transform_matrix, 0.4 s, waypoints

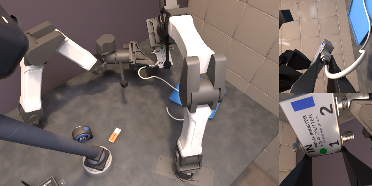R 467 -104 198, 60 32 -73, -50 87 -3, 59. L 391 -88 153, 35 -94 -2, 29 13 -95, 19. Camera -240 -221 783, 60 17 -78, 28 -96 0
right matrix: -0.627 -0.497 0.601 0.467 -0.383 0.867 0.317 -0.104 -0.679 -0.031 -0.734 0.198; gripper: 0.059
left matrix: -0.891 0.288 0.351 0.391 -0.328 0.126 -0.936 -0.088 -0.314 -0.949 -0.017 0.153; gripper: 0.019

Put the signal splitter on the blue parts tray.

right matrix: -0.625 -0.499 0.600 0.467 -0.386 0.866 0.318 -0.104 -0.678 -0.033 -0.734 0.198; gripper: 0.049
left matrix: -0.481 0.759 0.440 0.391 -0.111 0.445 -0.889 -0.089 -0.870 -0.476 -0.130 0.153; gripper: 0.009
